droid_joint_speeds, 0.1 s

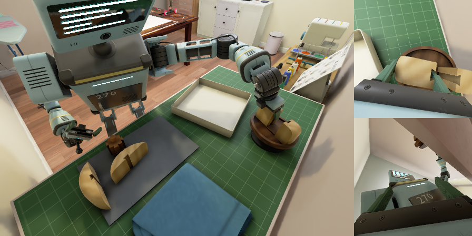R joints -23 22 -5 122 -16 77 -32, 187 -183 834, 44 57 69, 4 75 -66, 110. L joints 147 67 -114 85 -108 95 101, 536 591 918, 3 47 -88, 100 -7 0, 79. Torso joints 317. Base. Camera 841 -10 1416, -64 30 -71, 43 90 -1

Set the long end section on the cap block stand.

[0.00, 0.00, 0.00, 0.00, 0.00, 0.00, 0.00, 0.00, -0.02, 0.01, 0.00, 0.01, -0.01, -0.02, 0.01, 0.37, 0.000, 0.000, 0.000, 0.00]
